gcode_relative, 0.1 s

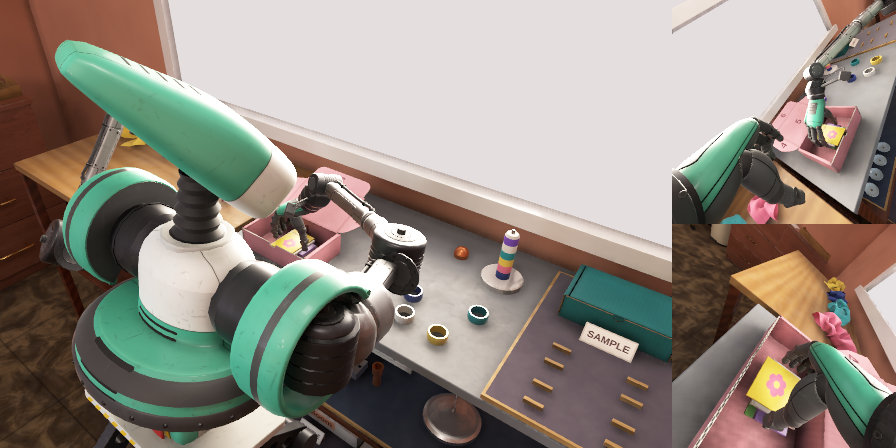R 480 234 836, 0 1 -100, -1 100 1, 81, tips 15 -2 125, 21 94 126, 4 95 125, -13 94 121, -27 91 108. L 381 402 1043, 22 -15 -96, -79 56 -27, 55, tips 15 1 125, 15 -94 126, 6 -44 75, -10 -40 66, -22 -39 59. Base. Camera -261 -506 1590, 65 52 -56, 62 -78 0

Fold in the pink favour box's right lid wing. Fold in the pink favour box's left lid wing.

T1 G91 G1 X0.0 Y0.0 Z0.0 A0.0 B0.0 C0.0 S80.3
